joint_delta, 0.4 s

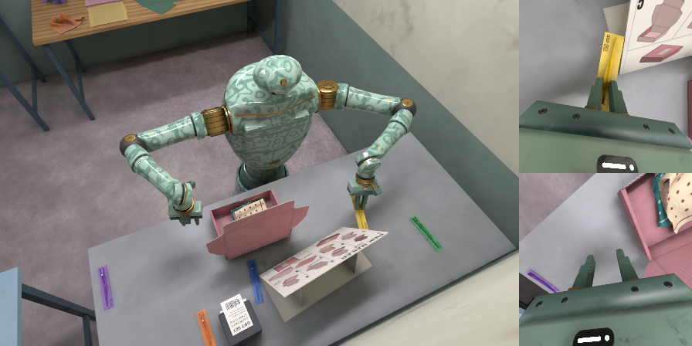R joints 146 85 -129 117 -123 116 -173, 396 -430 983, 0 -1 -100, 25 97 -1, 39. L joints 109 57 -105 120 92 -78 74, 521 230 932, 40 -9 -91, -28 -96 -3, 13. Torso joints 267. Base. Camera 922 -348 2039, -52 18 -84, 32 95 1

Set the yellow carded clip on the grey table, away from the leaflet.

R506502503502497509496500 L511441499599495525472497 T497 B500500500
